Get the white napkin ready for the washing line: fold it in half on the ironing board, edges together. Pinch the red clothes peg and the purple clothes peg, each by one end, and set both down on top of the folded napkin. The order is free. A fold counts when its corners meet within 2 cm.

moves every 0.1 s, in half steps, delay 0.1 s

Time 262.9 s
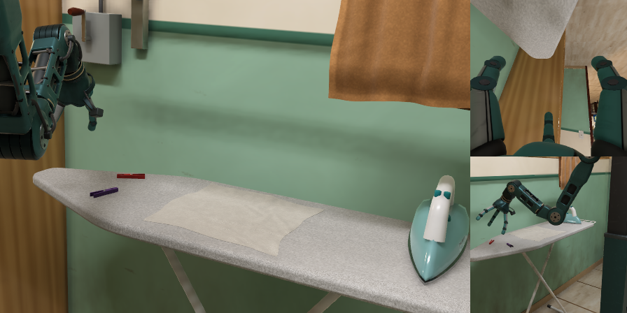C514 R400570570458581541417483448148t500416653i573542653m427542653e412556482

hold
R500506500
R500520500e500518500
R500538500e500536500
R500548500e501546498
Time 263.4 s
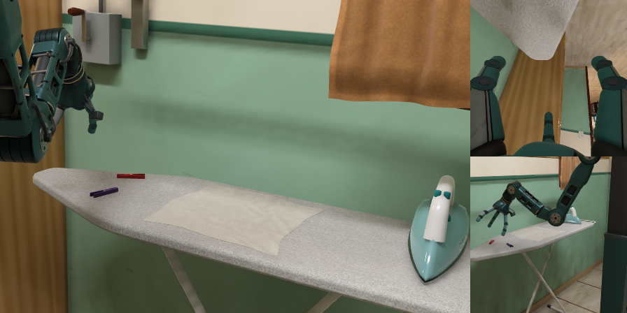C514 R400574570458581541417483448148t500416653i573542653m427542653e412560481

R500550500e501544496
R500544500e501542498
R500530500e500540504
R500512500e500526506
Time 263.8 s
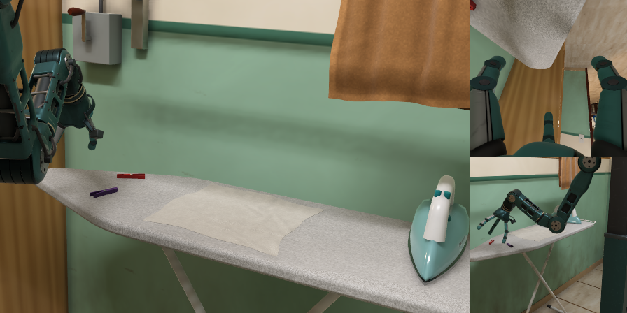C514 R400584570457581541417483448148t500416653i573542653m427542653e412569481

hold
R500500500
hold
hold
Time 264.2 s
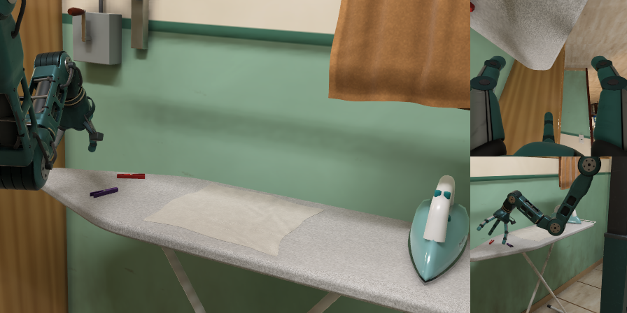C514 R400584570458581541417483448148t500416653i573542653m427542653e412570482

R518500496t500503500i498499500m502499500
R537500492498498499500t500508500i493496500m507496500
R555500491496498499500t500512500i490494500m510494500
R564498490496498500500t500511500i490494500m510494500
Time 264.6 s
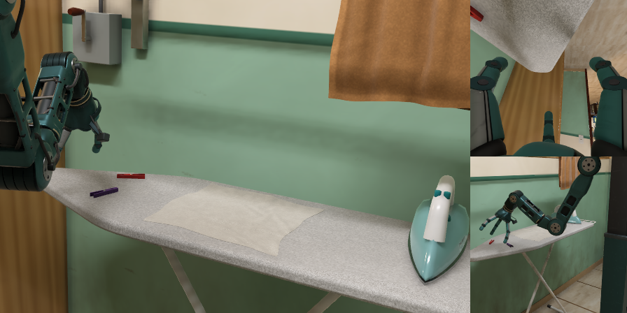C514 R406584568458581540417482447136t500423653i566538653m434538653e415570481

R568498489496498500500t500508500i491495500m509495500
R570498490496498499500t500505500i491495500m509495500
R568500489496498499500t500504500i491495500m509495500
R568500489496498499500t500505500i491495500m509495500
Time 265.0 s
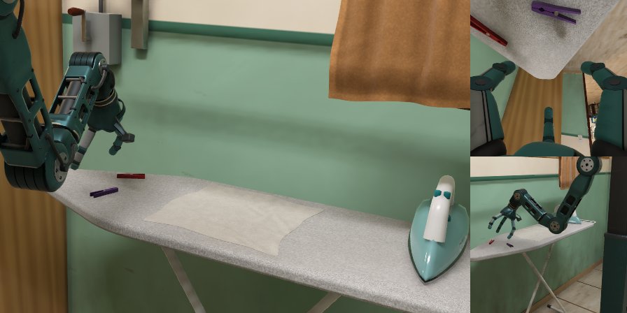C514 R421584566457583537418481447114t500432653i555532653m445532653e421570482

R566502488496498500500t500507500i491495500m509495500
R566504488496496500500t500508500i490494500m510494500
R564506490494496498500t500508500i490494500m510494500
R564506490t500508500i490494500m510494500
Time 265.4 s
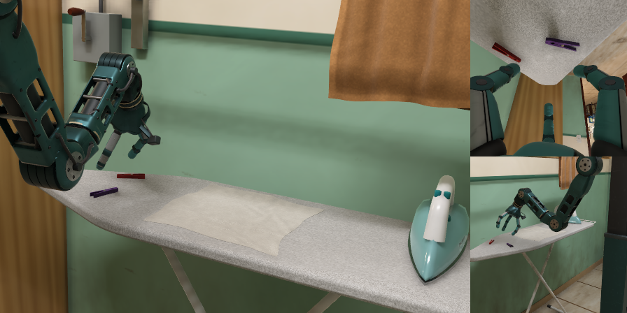C514 R435584563456584533419479445091t500441653i544526653m456526653e428569483

R562508489496498499500t500508500i490494500m510494500
R561510491496498500500t500508500i495497500m505497500
R561512491496498500500t500509500i496498500m504498500
R561514491496498499500t500512500
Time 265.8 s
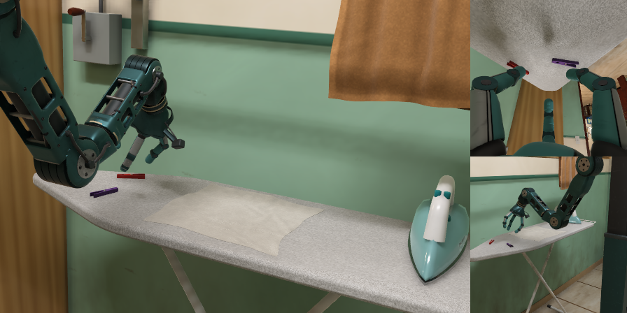C514 R448587561456585529420477445072t500451653i536521653m464521653e434567483

R559514490t500506499i490494498m510494498
R557514489496500499500t500501500i499499500m501499500
R557514489496498499500t500502500i499499500m501499500
R557514491496498499500i504502500m496502500
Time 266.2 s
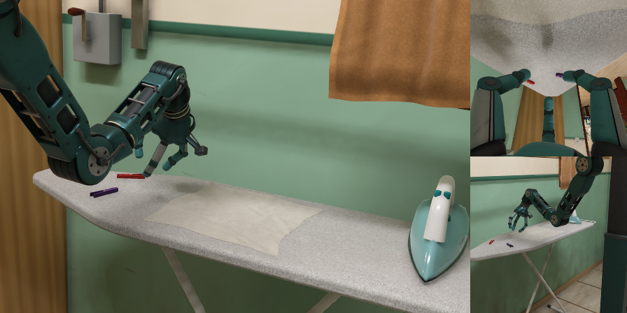C514 R461590558456586527421476444062t500457653i532519652m468519652e440565483

R557516491496498499500
R557516491496498499500
R550512491
R539510493498500499500
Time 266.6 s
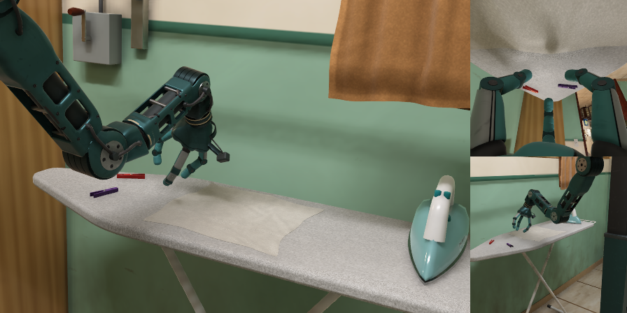C514 R472593556456586524421475443063t500460653i535520652m465520652e446562484

R520506497
hold
hold
R498500499
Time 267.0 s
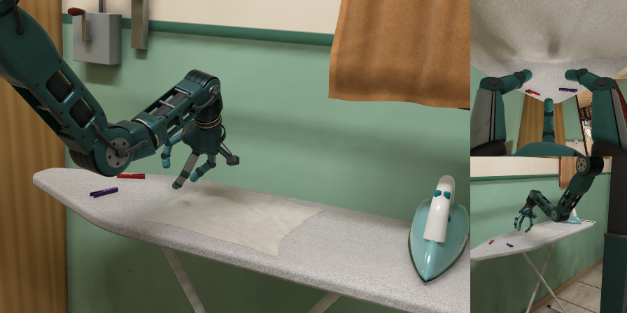C514 R475594556456587523421475444064t500460653i535520652m465520652e448561484

hold
R500512500
R499524502
R499532502
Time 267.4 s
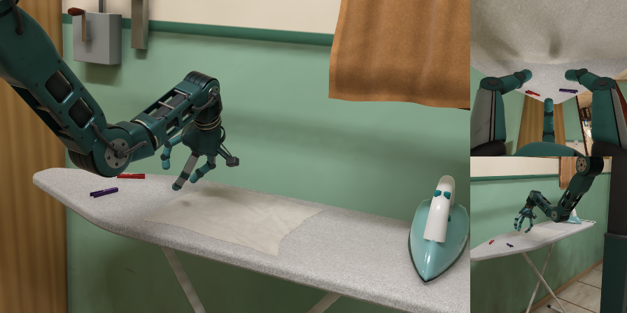C514 R475596556456587523421475444064t500460653i535520652m465520652e447562484

R499534502
R500532500
R500528500
R500516500
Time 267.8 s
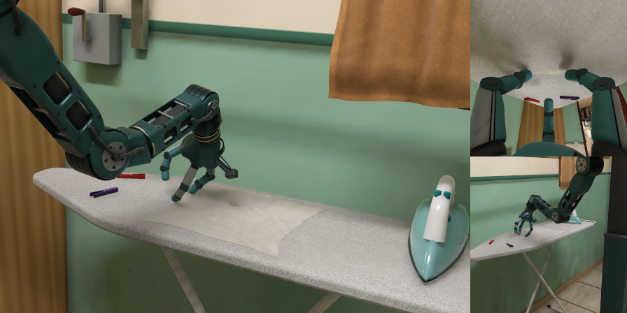C514 R475603556456587523421475444064t500460653i535520652m465520652e446563482

hold
hold
R500506500
R500508500
R498508499
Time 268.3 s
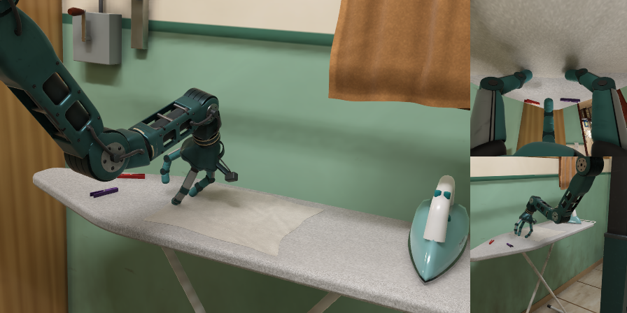C514 R475603556456587524421476444063t500461652i534520652m465520652e446563482

R498508499t500499500i500500501
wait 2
R500516500t500504500i496498500m504498500
R503524503
R503526503t500504500
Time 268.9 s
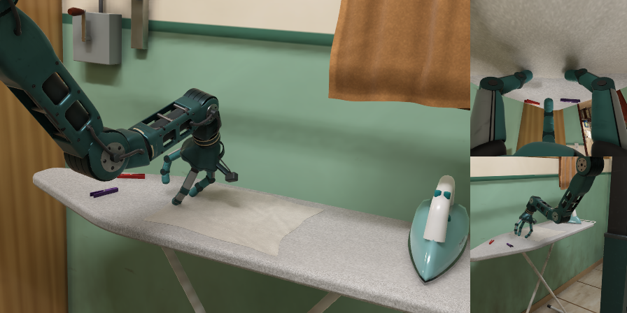C514 R475604556457587524421476443059t500462652i532519652m467519652e446562483

R501524503t500503501i497498501m504498501
R501522503t500503501m504498500
R501522503t500503501i498499501m504498500
R501520503t500503501i498499501m505497500
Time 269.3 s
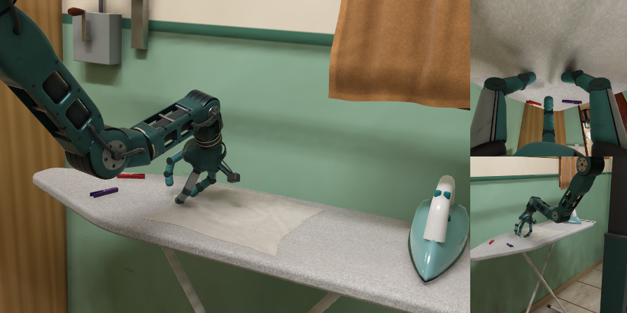C514 R477604557457587525421477443047t500469651i527516651m471517653e447562483

R502520501t500503501i498499501
R502520501t500502501m504498500
R500518500t500502501i499499502m504497500
R500518500t500502501i499499502m504497500
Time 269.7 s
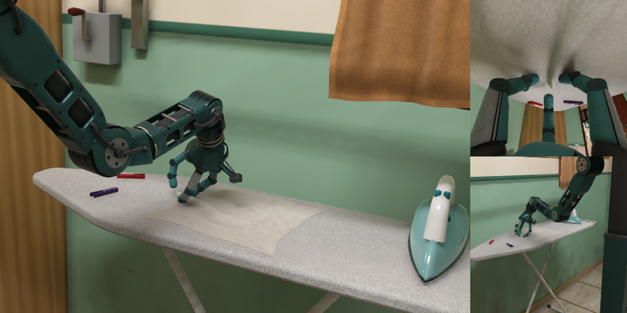C514 R478604558457587525421477443038t500474651i524514651m476514652e448561484

R501518503t500502501i498499501m504498500
R501518503t500503501i498499501m504497500
R501516503t500503501i498499501m504497500
R501516503t500502501i498499501m504497500
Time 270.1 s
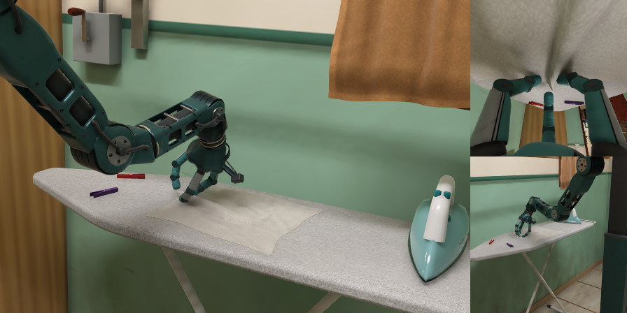C514 R479605559457587524421477444028t500479651i520512651m480511653e449560485

R501514503t500503501i498499501m505497500
R501514503t500502501i498499501m505497500
R501514503t500502501i498499501m505497500
R501512503t500502501i498499501m505497500
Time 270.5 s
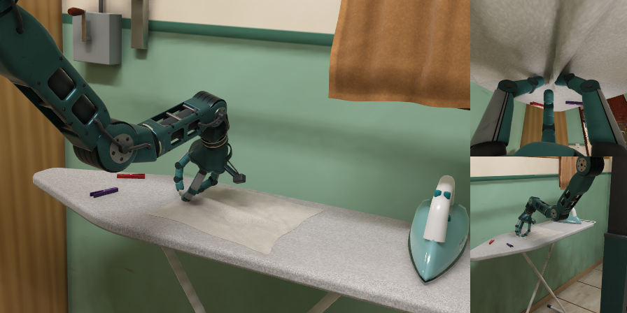C514 R480605559457587524421476444018t500484651i516509651m486508653e449559485

R501512503t500502501i498499501m505497499
R503512503t500502501i498499501m505497500
R503512503t500502501i498499501m505497500
R503510503t500502501i498499501
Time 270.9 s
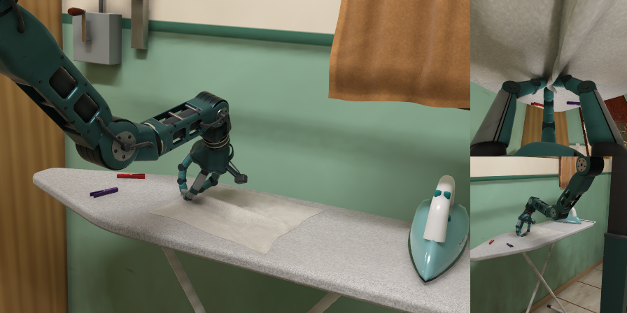C514 R481605560456587524421476444008t500489651i513507651m491505653e450558486

R503510503t500502501i498499501m505497499
Rt500502501i498499501m505497499
R500506500t500502501i498499501m505497499
R502492501t500503501i498499501m506497499
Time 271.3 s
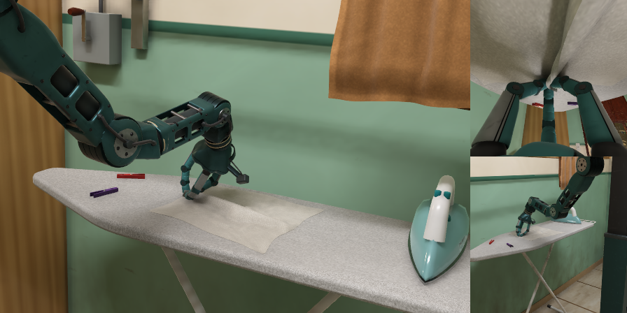C514 R481605561456587524421476443002t500492652i510506652m494504654e451558487

R506476500500500500500t500504501i499499501
R514450503504500500500t500505500i501500500m503498498
R519432501505502498500t500507499
R526420503505502498500t500508496i490494495m512493493
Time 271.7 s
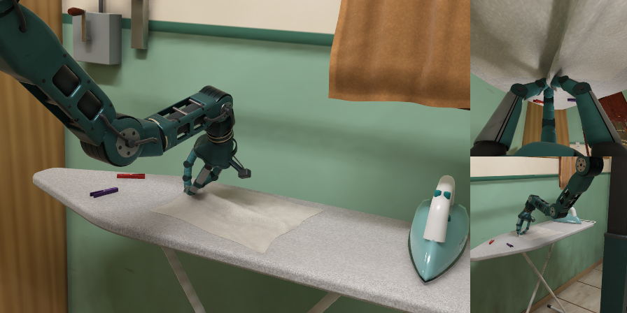C514 R483598561456586525421477443001t500493654i511506653m494504655e453556487

R532418506505500498500t500518488i478487485m526485482
R537412510505500498500t500526480i467481474m536479469
R541412511505502498500t500529479i466480471m537478465
R543416510
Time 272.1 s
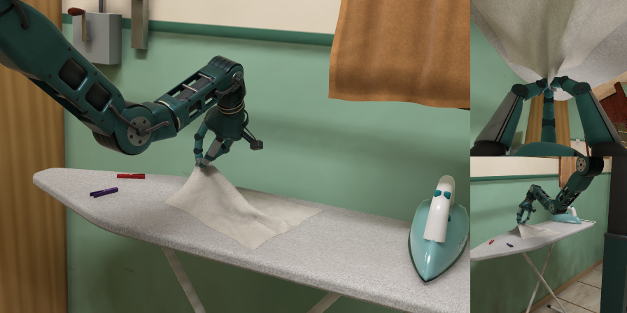C514 R490580562459586529420481443000t500494653i510506652m494503654e459549491

R541424509505502498500
R534442506
R526464505503500499500
R513482505
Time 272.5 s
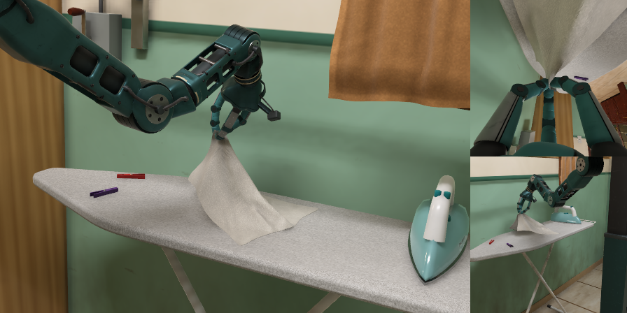C514 R499566564460586532419483444000t500494653i510506652m495503654e465540493

hold
hold
hold
hold
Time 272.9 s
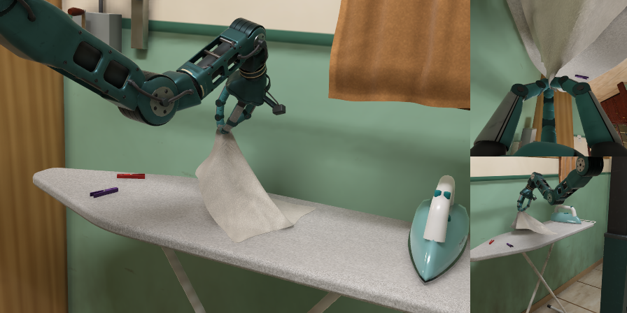C514 R500565564460586532419483444000t500494653i510506652m495503654e466539494

hold
hold
hold
hold
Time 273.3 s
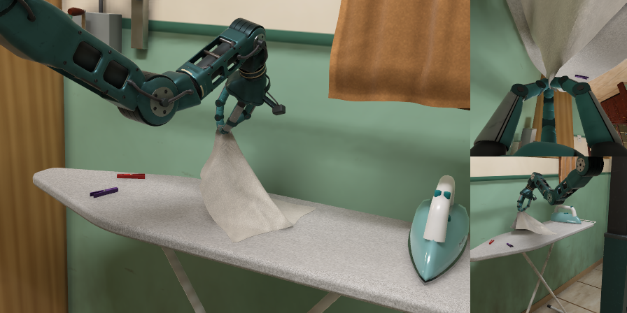C514 R500565564460586532419483444000t500494653i510506652m495503654e466540494

hold
R496516492
R492532482
R485546471503502499500
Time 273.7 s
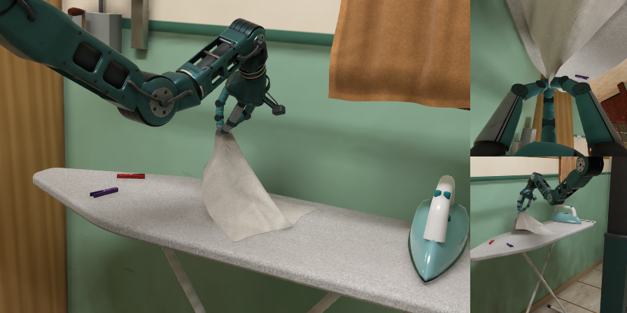C514 R499568563460586532419483444000t500494653i510506652m495503654e464543492

R478548462
R468546449503500499500
R461536445503500499500
R458534442503500499500
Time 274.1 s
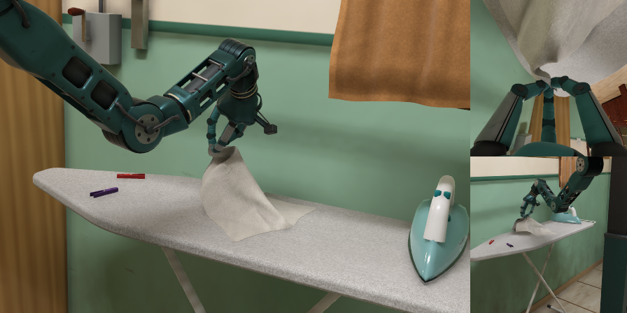C514 R494577555462586534418486444000t500494653i510506652m495503654e457556483

R457534443503500499500
R456538445503500499500
R458542448504500500500
R457544450
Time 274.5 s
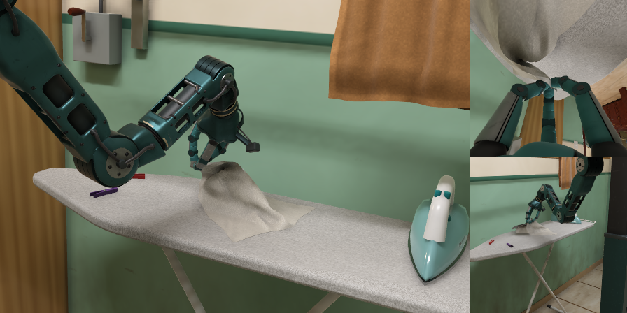C514 R484584543463586536418488444000t500494653i510506652m495503654e447567472

R457546454503500499500
R460546457503502499500
R463544461
R465542463503500499500
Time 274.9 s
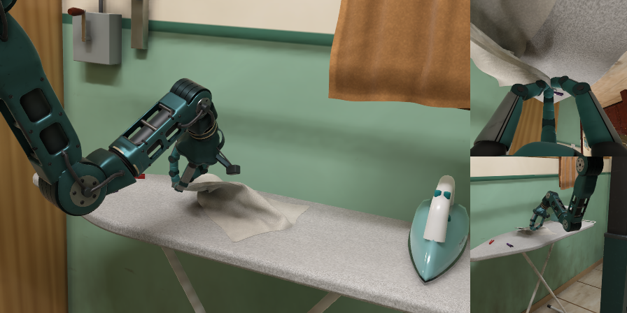C514 R475594534464585539417490445000t500494653i510506652m495503654e436575462

R466542466503500499500
R470538472
R478528479502500501500
R488514487
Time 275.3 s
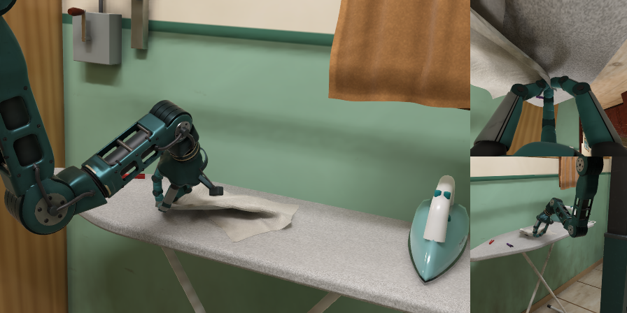C514 R469602527465585540417492445000t500494653i510506652m495503654e428578454

hold
hold
hold
hold
hold
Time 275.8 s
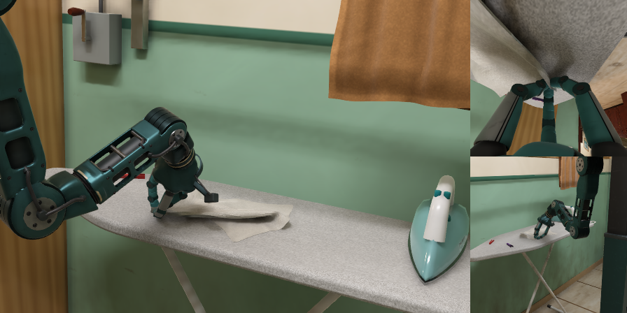C514 R468603526465584540417492445000t500494653i510506652m495503654e427578453

hold
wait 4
R500500500501500498500
hold
hold
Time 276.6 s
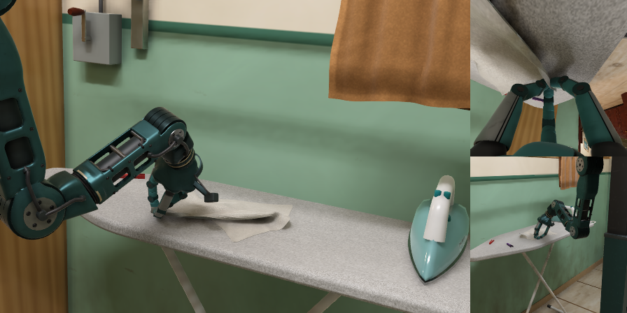C514 R468603526465585541417493445000t500494653i510506652m495503654e427578453

hold
hold
hold
hold
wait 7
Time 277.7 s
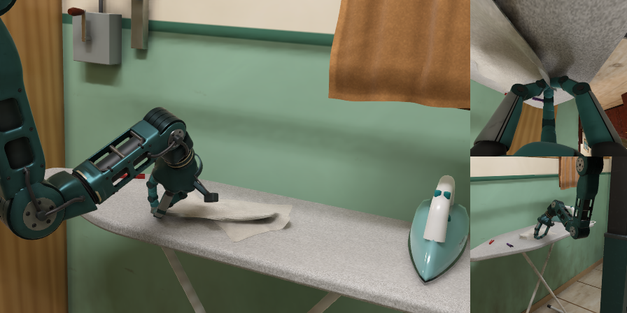C514 R468603526465585541417493445000t500494653i510506652m495503654e427578453

hold
hold
hold
hold
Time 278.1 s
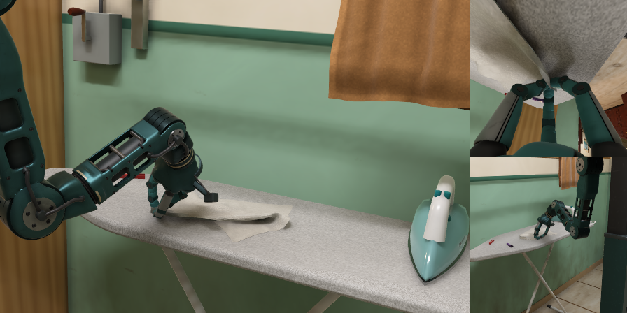C514 R468603526465585541417493445000t500494653i510505652m495503654e427578453

hold
hold
hold
hold
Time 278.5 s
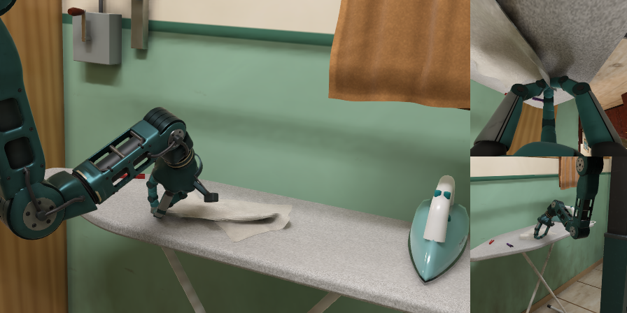C514 R468603526465585541417493445000t500494653i510505652m495503654e427578453

hold
hold
hold
hold
hold
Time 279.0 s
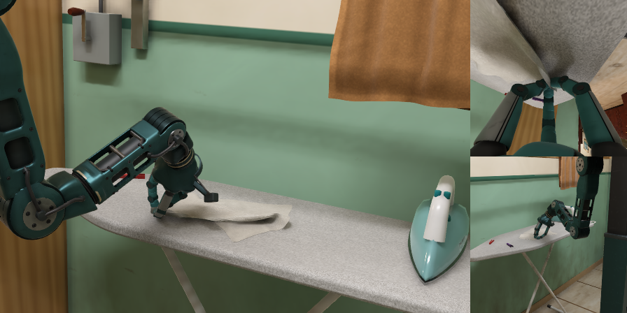C514 R468603526465585541417493445000t500494653i510506652m495503654e427578453

hold
hold
hold
hold
hold
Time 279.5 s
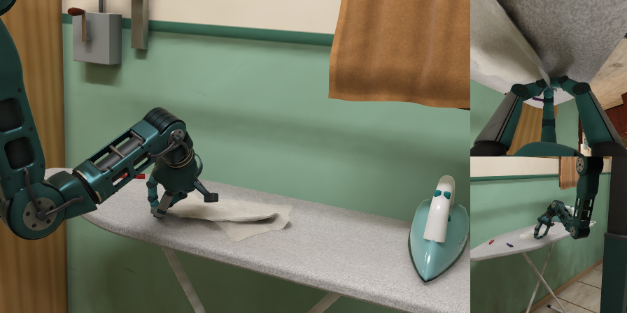C514 R468603526465585541417493445000t500494653i510506652m495503654e427578453

hold
hold
hold
hold
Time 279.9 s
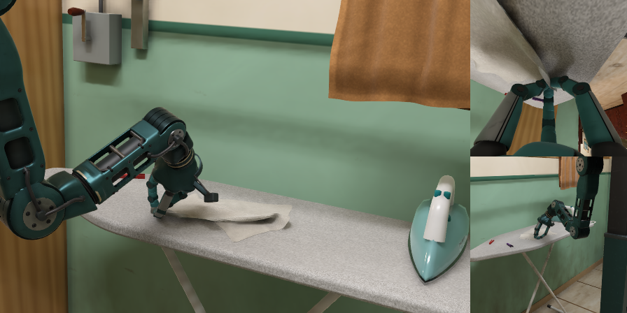C514 R468603526465585541417493445000t500494653i510506652m495503654e427578453

hold
hold
hold
hold
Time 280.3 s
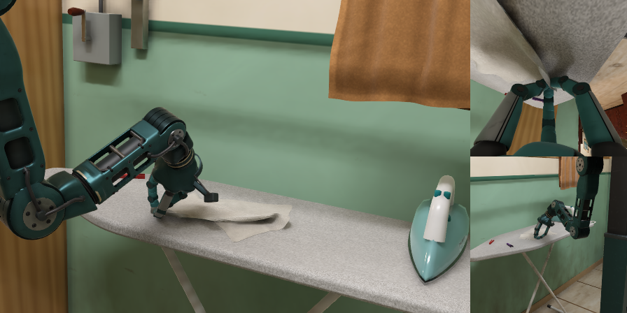C514 R468603526465585541417493445000t500494653i510506652m495503654e427578453

hold
hold
hold
hold
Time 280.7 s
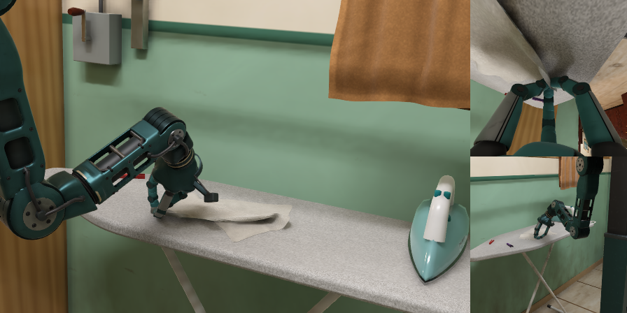C514 R468603526465585541417493445000t500494653i510505652m495503654e427578453

hold
hold
hold
hold
hold
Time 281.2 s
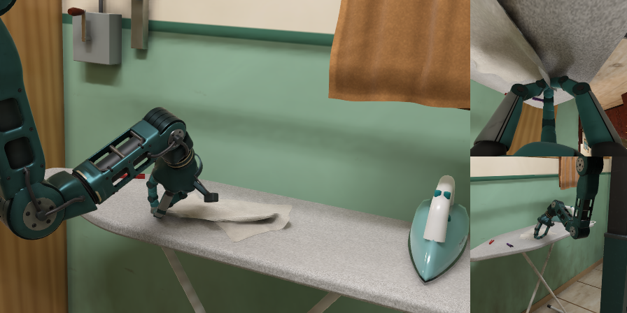C514 R468603526465585541417493445000t500494653i510505652m495503654e427578453

hold
hold
hold
R500496500m536479467
R500492500t500520485i473485479m529483474
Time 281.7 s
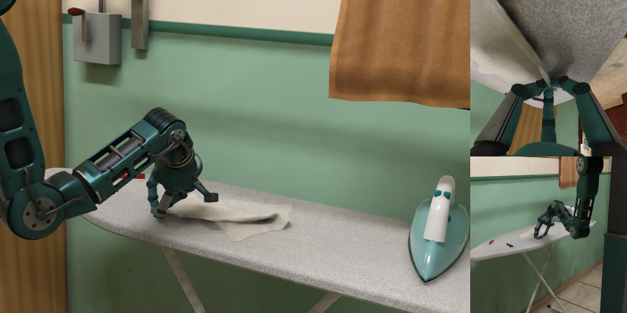C514 R468603526465585541417493445000t500494653i510505652m495503654e427578453

R500488500t500494497i496498494m503498492
R500486500t500470501i519511500m476514499
R500484500t500466501i525515500m470517499
R500488500t500472501i528516501m469518501
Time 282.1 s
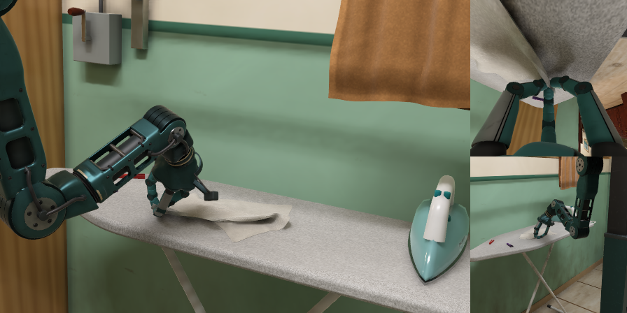C514 R468602526465584541417493445019t500479653i516509651m487507651e427578454

R500492500t500488499i515509501m484509500
R500490500t500497499i505503500
R500478500
R503464499498502499500
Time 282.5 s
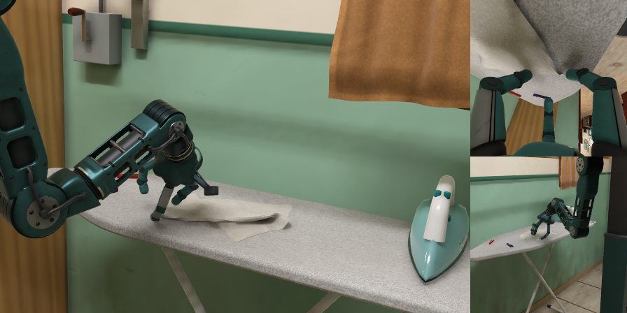C514 R468599526465585541417493445065t500460652i536521652m465520652e428578455

R511448498494506498500i499499500
R524442498489510496500m501500500
R540456500483516494500
R551478500478522490500
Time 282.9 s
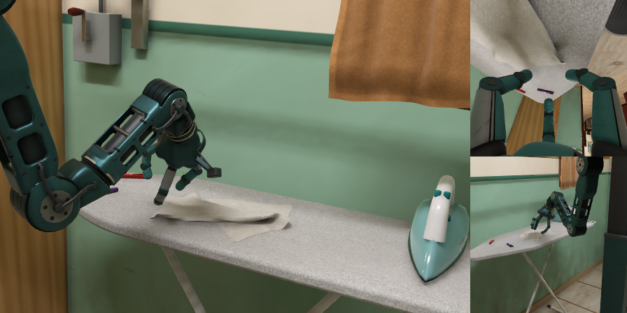C514 R471588526470587538414492450064t500460652i535520652m465520652e435575461

R556490498477524487500
R556492498477524487500
R556494498478526485500
R556494498478526483500
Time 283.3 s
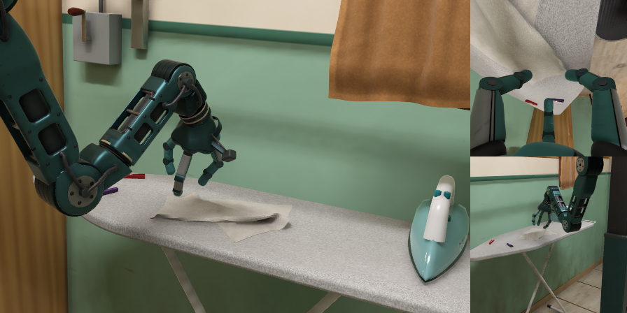C514 R484586525483595527406492467063t500460652i535520652m465520652e441571469

R556496498480526484500
R556498498483528483500
R556500498484528481500
R555502497484526481500
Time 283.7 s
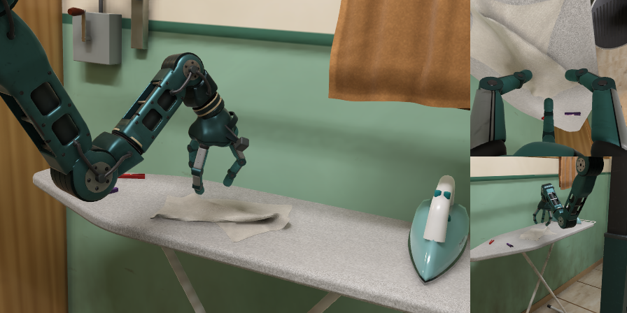C514 R496586524499599515401501488063t500460652i535520652m465520652e444568475

R555504497484526481500
R556506498486528480500
R556510498487528478500
R556512499487526478500
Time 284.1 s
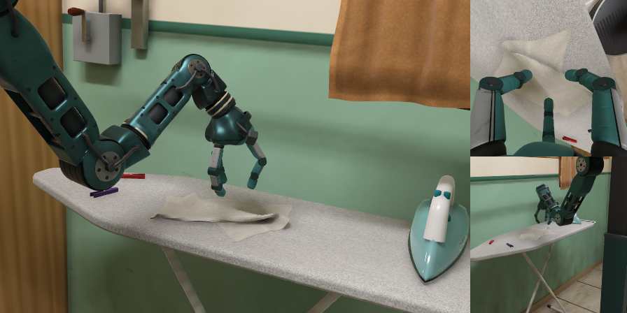C514 R509587522514599502401514507063t500460652i535520652m465520652e446564480

R556514498489526477500
R556514498492526476500
R556516498492526476500
R556514498492526476500
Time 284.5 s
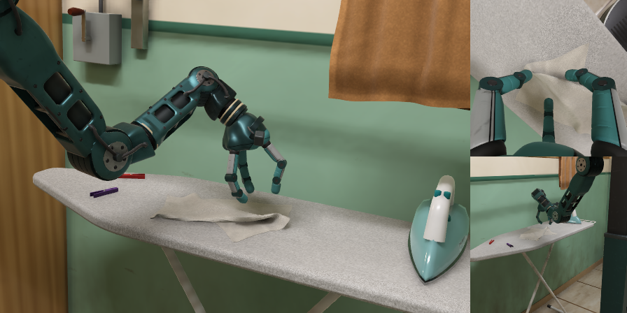C514 R521590521529595490408531524063t500460652i535520652m465520652e449561484

R552514498494524476500
R546514498494520476500
R535510498496516482500
R523506500498510489500
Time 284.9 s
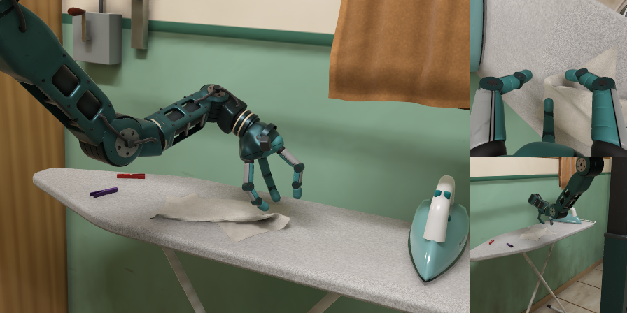C514 R532593520542588479419547536063t500460652i535520652m465520652e452555489

hold
R503500499
R501500498
hold
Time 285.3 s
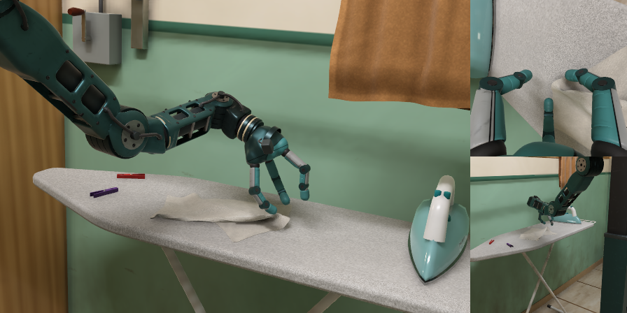C514 R535593520545587478422550538063t500460652i535520652m465520652e453554489

R499502502500502500500t500502500i498499500m502499500
R497508507500506500500t500508500i493496500m507496500
R493516514500510500500t500502500i497498500m503498500
R490526520500514500500t500511497i485492496m515492496
